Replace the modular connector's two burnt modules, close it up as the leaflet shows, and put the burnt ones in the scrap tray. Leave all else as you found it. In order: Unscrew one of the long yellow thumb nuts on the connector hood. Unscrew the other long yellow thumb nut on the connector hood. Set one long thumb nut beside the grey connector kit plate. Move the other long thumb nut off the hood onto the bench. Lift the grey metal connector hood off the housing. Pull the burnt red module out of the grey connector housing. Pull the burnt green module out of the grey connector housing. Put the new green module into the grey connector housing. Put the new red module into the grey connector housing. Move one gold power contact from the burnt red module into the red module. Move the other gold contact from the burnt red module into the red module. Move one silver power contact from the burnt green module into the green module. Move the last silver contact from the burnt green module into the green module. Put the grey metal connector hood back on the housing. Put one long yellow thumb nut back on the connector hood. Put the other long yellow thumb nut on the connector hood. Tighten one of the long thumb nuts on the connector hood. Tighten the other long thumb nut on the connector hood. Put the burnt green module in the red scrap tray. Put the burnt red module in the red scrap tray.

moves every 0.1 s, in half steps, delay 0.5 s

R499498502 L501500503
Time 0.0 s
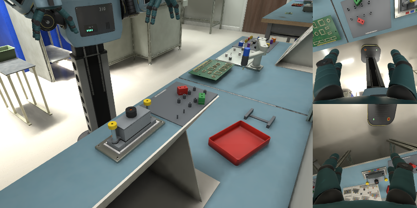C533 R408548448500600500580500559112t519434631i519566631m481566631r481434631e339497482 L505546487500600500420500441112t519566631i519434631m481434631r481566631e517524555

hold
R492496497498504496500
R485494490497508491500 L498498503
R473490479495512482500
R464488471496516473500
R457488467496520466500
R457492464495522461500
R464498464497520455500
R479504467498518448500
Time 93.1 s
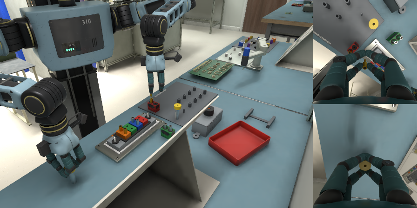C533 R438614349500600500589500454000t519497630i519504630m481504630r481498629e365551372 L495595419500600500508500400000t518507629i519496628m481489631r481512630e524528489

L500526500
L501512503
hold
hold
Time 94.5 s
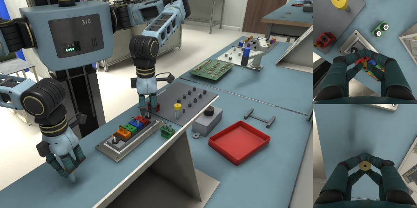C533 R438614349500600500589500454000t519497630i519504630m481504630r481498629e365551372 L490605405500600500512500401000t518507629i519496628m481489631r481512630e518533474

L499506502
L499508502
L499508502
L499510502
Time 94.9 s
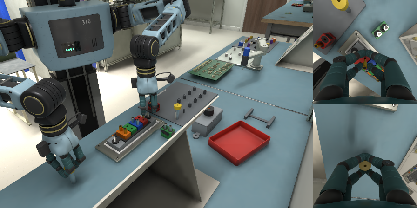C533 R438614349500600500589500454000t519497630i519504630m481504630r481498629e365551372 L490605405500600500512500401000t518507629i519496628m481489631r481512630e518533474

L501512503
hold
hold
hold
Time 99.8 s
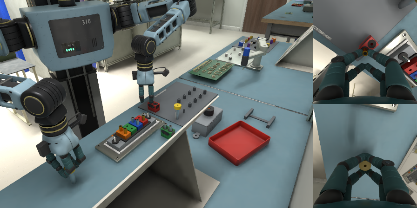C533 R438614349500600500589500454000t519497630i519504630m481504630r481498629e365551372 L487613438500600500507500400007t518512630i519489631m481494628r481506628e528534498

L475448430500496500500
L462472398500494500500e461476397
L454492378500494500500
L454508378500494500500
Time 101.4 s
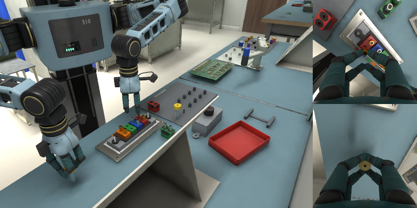C533 R438614349500600500589500454000t519497630i519504630m481504630r481498629e365551372 L476606407500600500512500401006t518512630i519489631m481494628r481506628e515531471

L499510502
L499512502
hold
hold
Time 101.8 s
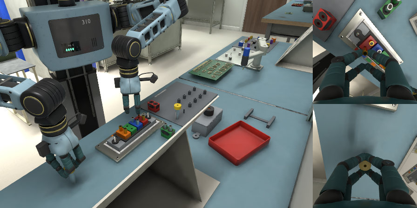C533 R438614349500600500589500454000t519497630i519504630m481504630r481498629e365551372 L476607407500600500512500401006t518512630i519489631m481494628r481506628e515531471

hold
hold
L501508503
L501514503
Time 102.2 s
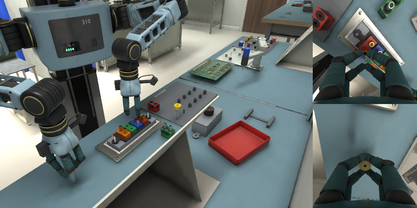C533 R438614349500600500589500454000t519497630i519504630m481504630r481498629e365551372 L476609407500600500512500401006t518512630i519489631m481494628r481506628e515532470

L501516503
L501512503t500492497i500511495m500506497r500493497
L501508503t500497499i500504498m500502499r500498499
Lt500501500i500499500m500499500r500501500
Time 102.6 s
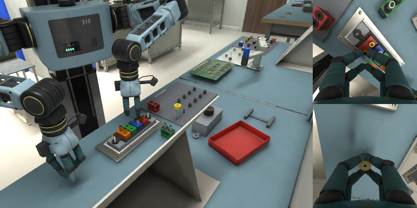C533 R438614349500600500589500454000t519497630i519504630m481504630r481498629e365551372 L476609407500600500512500401006t518512630i519489631m481494628r481506628e515533470

Lt500503500i500497500m500497500r500503500
Lt500503500m500497500r500503500
hold
Li500498500m500497501r500503501
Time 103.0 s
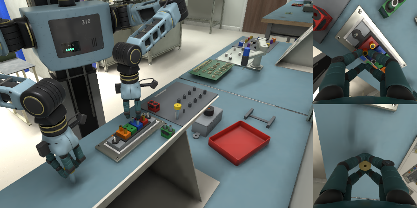C533 R438614349500600500589500454000t519497630i519504630m481504630r481498629e365551372 L476612407500600500512500401007t518512630i519489631m481494628r481506628e515534470

L498488503t500501500m500495501r500504501
L501474503i500498500m500495502r500505502
L503454502m500495502r500505502
L510440499
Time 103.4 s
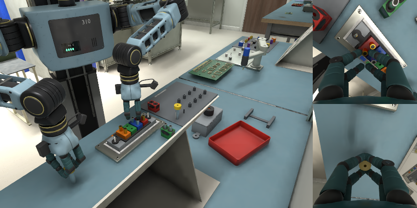C533 R438614349500600500589500454000t519497630i519504630m481504630r481498629e365551372 L476612407500600500512500401013t518515631i519486631m481491628r481510628e515534470

L530446491
L559462484
L594480471503500499500m500499500
L623492464
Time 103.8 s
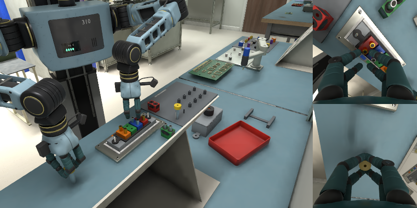C533 R438614349500600500589500454000t519497630i519504630m481504630r481498629e365551372 L476608407500600500512500401016t518516631i519484631m481486630r481514630e515532470

L635504460r500501500
L631514463
L605536469
L574552480
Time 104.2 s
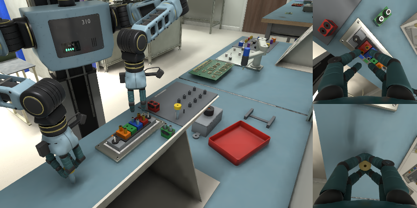C533 R438614349500600500589500454000t519497630i519504630m481504630r481498629e365551372 L488600403500600501512501401016t518516631i519484631m481484631r481516631e516531473

L538554490e492524483
L517542497e495518489
L504524501e496508492
L499510502e498506496
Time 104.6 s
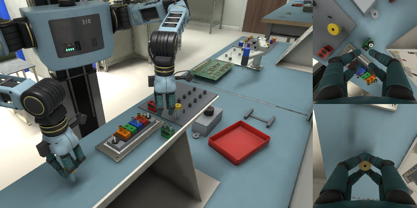C533 R438614349500600500589500454000t519497630i519504630m481504630r481498629e365551372 L508603397499600501512502401016t518516631i519484631m481484631r481517631e517536472

hold
hold
hold
L499508502497500501500
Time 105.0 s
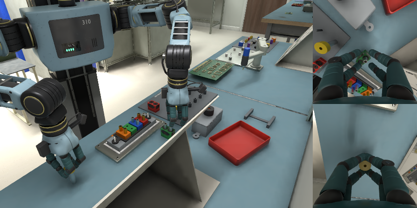C533 R438614349500600500589500454000t519497630i519504630m481504630r481498629e365551372 L513611395500600501512501401016t518516631i519484631m481484631r481517631e516539470

L500516500
L502520501
L501518503
L499514502
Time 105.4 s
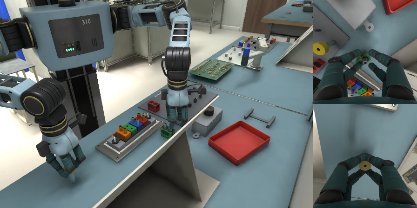C533 R438614349500600500589500454000t519497630i519504630m481504630r481498629e365551372 L513611395500600501512501401016t518516631i519484631m481484631r481517631e516539470

L499508502t500496500i500504500m500504500r500495500
L499504502
Lt500496500i500504500
Lt500496500i500504500m500504500r500496500
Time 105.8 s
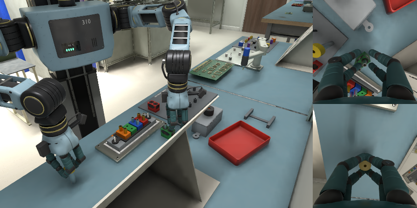C533 R438614349500600500589500454000t519497630i519504630m481504630r481498629e365551372 L513615395500600500512500401016t518516631i519484631m481484631r481517631e517541470

Lt500499500i500503499m500503499r500497499
Lt500497498i500507497m500508497r500491496
L501496503t500494496i500512494m500513494r500486493
L501488503t500493496i500512494m500515493r500485493
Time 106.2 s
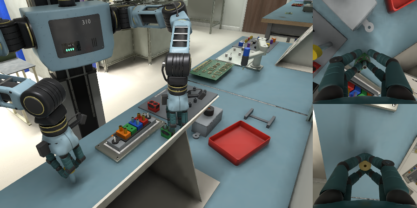C533 R438614349500600500589500454000t519497630i519504630m481504630r481498629e365551372 L513616395500600500512500401008t518512631i519488631m481487631r481513631e517542470

L498476503t500495498i500508496
L498454503
L498434503
L493418503500498500500
L486418503
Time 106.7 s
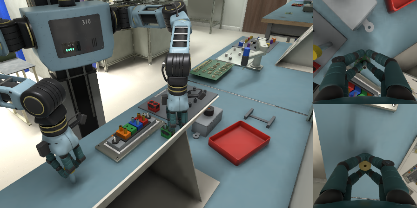C533 R438614349500600500589500454000t519497630i519504630m481504630r481498629e365551372 L513615395500600500512500401000t518508628i519495628m481488630r481511630e517541470

L461430500m500514494
L435450500
L400474498500502500500
L380490496
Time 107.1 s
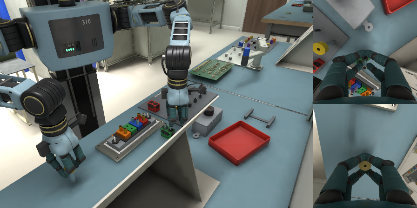C533 R438614349500600500589500454000t519497630i519504630m481504630r481498629e365551372 L513607395500600499512500401000t518507628i519495628m481488630r481511630e517537471

L377506497
L390516499
L419536499
L450550500e481514475
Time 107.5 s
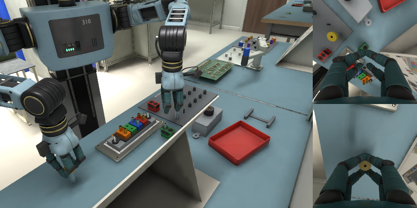C533 R438614349500600500589500454000t519498630i519504630m481504630r481498629e365551372 L503595395500600499513499401000t518507628i519495628m481488630r481511630e515532471

L477550502
L492538504
L499520504
hold
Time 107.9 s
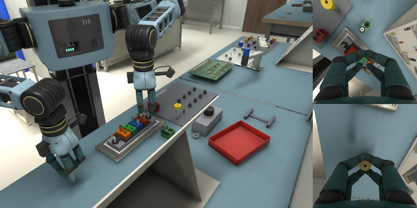C533 R438614349500600500589500454000t519497630i519504630m481504630r481498629e365551372 L485597394501600499512499401000t518507628i519495628m481488630r481511630e510531465

hold
hold
hold
L502504501503500502500
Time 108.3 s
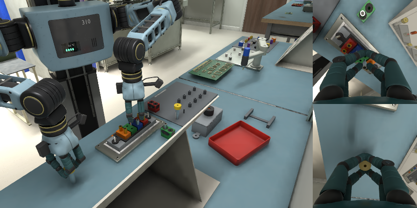C533 R438614349500600500589500454000t519497630i519504630m481504630r481498629e365551372 L480605393500600500512500401000t518507628i519495628m481488630r481511630e509533463

L503508499504502505500
L503510499
L502508501
L501510503
L501510503
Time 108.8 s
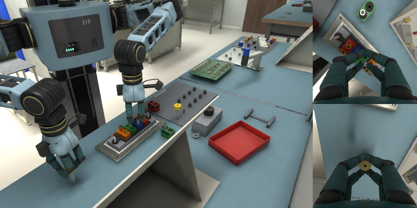C533 R438614349500600500589500454000t519497630i519504630m481504630r481498629e365551372 L480605393500600499512499401000t518507628i519495628m481488630r481511630e509534463

L501508503
hold
hold
hold
